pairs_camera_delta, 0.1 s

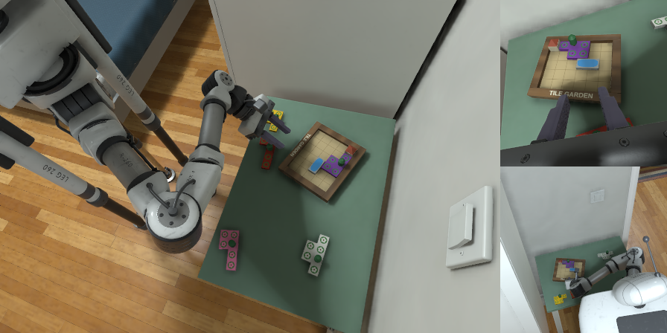R 90 -81 805, 76 51 40, -40 85 -34, 40. Camera 1577, -13 -42 -90

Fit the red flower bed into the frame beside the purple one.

position x=-38 y=-7 z=+23 rotation rx=+0.8 ry=+3.9 rz=+8.5
